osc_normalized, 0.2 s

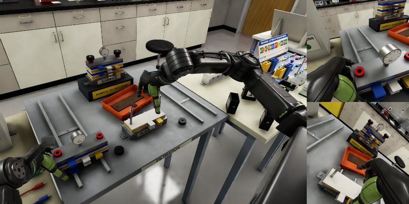R 519 -55 134, 1 2 -100, 99 -15 0, 70, tips 15 -11 123, 15 104 124, 6 43 72, -10 40 62, -22 39 57. L 576 269 22, -8 -50 -86, -99 15 0, 70, tips 15 12 123, 15 -104 124, 7 -43 74, -10 -40 66, -22 -39 59. Camera 127 369 564, 52 -61 -59, -72 -69 7

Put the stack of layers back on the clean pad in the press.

[0.023, 0.161, 0.113, 0.134, -0.017, 0.000, -0.46, 0.000, 0.000, 0.000, 0.000, 0.000, 0.000, 0.000, 0.000, 0.000, 0.000, 0.000, 0.011, 0.001, -0.005, 0.010, 0.000, 0.000, 0.000, 0.000, 0.000, 0.000, -0.47, 0.000, 0.000, 0.000, 0.000, 0.000, 0.000, 0.000, 0.000, 0.000, 0.000, 0.000, 0.000, 0.000, 0.000, 0.000]
